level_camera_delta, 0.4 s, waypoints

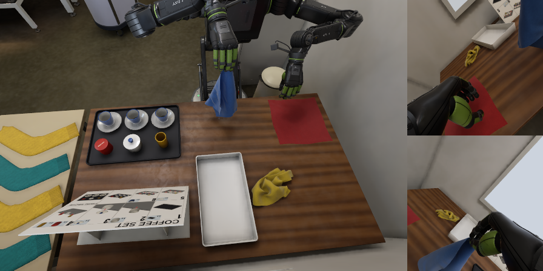R 88 462 494, 9 95 -30, 27 -31 -91, 0, tips 16 43 123, 21 55 126, 4 52 125, -12 49 122, -28 51 109. L 371 682 568, -2 100 -3, 8 3 100, 28, tips 15 -25 124, 21 -68 125, 4 -69 125, -13 -69 121, -27 -71 109. Base. Camera 802, 1 90 44, 100 -1 0

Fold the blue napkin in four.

R504499505501489500501t501515494i499488495m501497499r500500500l500500500 L500500500500500500499t500500500i500500500m500500500r500499500l500500500 B500500500
